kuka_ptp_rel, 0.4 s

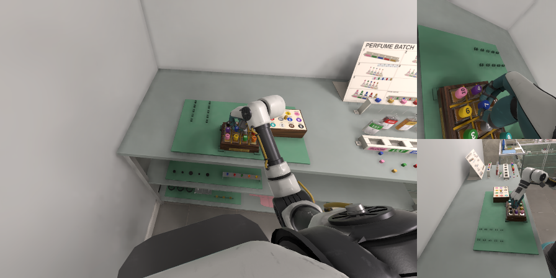R joints 14 18 106 30 -83 -17, 501 -279 93, 2 -2 -100, 92 40 1, 11, tips 15 33 124, 23 59 125, 6 60 126, -10 43 56, -22 42 51. Torso joints 439. Base. Camera 63 -25 673, 58 -16 -80, -28 -96 0

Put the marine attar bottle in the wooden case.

PTP_REL {A1 -0.38, A2 -0.30, A3 -0.84, A4 -0.24, A5 1.07, A6 -0.57}
GRIP(0.0)
